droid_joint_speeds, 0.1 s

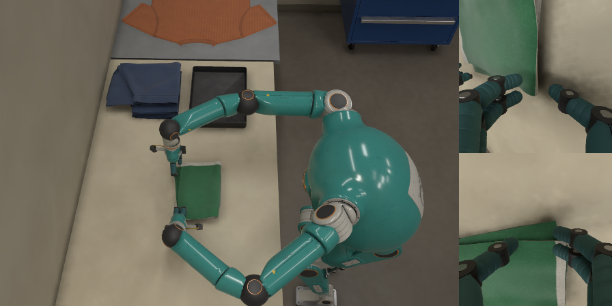R joints 125 24 -78 38 -85 93 -56, 658 -15 52, 0 -1 -100, 12 -99 1, 40, tips 0 -29 145, 12 28 147, -12 28 147. L joints 88 73 -49 85 116 -70 -55, 596 196 37, 8 -63 -77, -10 76 -64, 30, tips 0 24 145, 12 -23 146, -12 -23 147. Torso joints 338. Base. Camera 306 1023 1651, 8 -58 -81, -99 -14 0

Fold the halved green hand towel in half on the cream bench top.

[-0.01, -0.06, 0.00, -0.12, 0.00, -0.01, -0.22, 0.69, 0.000, 0.000, 0.000, 0.000, 0.000, 0.000, 0.000, 0.000, 0.000, 0.00, -0.06, -0.02, 0.05, -0.07, 0.06, 0.08, 0.76, 0.000, 0.000, 0.000, 0.000, 0.000, 0.000, 0.000, 0.000, 0.000, 0.000, 0.000, 0.000, 0.00]
